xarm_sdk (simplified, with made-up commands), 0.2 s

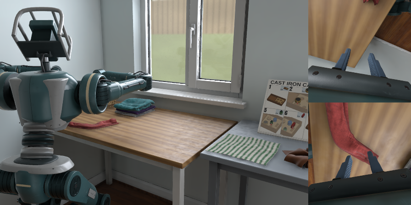R 427 -86 858, 1 1 -100, 100 7 1, 41. L 420 216 879, 5 21 -98, -97 25 0, 47. Base. Camera -1077 -688 1291, 95 18 -24, 18 -98 -1
right.set_servo_cartesian([426.5, -85.8, 858.3, 179.6, -0.3, 94.2])
right.set_gripper_position(320)
left.set_servo_cartesian([419.5, 216.4, 879.1, -180.0, 12.3, -104.5])
left.set_gripper_position(362)
base.move(0.0, 0.0, 0.0)

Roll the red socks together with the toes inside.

right.set_servo_cartesian([423.6, -70.8, 857.3, 179.6, -0.3, 85.2])
left.set_servo_cartesian([423.1, 228.7, 881.1, -179.5, 13.3, -104.9])
base.move(0.1, -0.1, 0.0)
